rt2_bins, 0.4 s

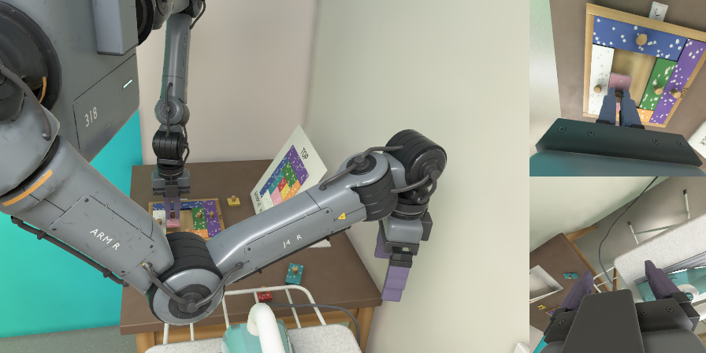R 525 4 274, 0 0 -100, 0 -100 0, 94. L 42 428 49, 0 0 -100, 95 30 0, 12. Base. Camera 354 -618 782, -6 87 -49, 99 10 6

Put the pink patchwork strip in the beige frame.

0 128 128 128 128 128 128 0 128 128 122 127 128 127 254 128 128 128
